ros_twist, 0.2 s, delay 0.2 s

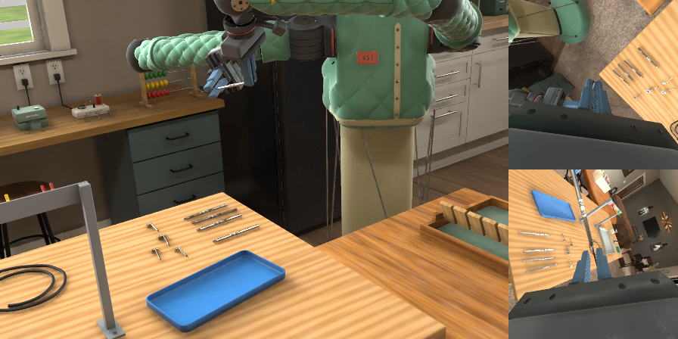R 689 -435 1096, 92 -21 -33, 23 -40 89, 13. L 757 -327 1137, -41 2 -91, 85 -37 -38, 5. Camera 2005 -106 1402, -92 -17 -36, -15 99 -6

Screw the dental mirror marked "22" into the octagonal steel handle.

right_twist: {linear: {x: 0.000, y: 0.000, z: 0.000}, angular: {x: 0.00, y: 0.00, z: 0.00}}
right_gripper: {position: 0.000}
left_twist: {linear: {x: 0.000, y: 0.000, z: 0.000}, angular: {x: 0.00, y: 0.00, z: 0.00}}
left_gripper: {position: 0.000}
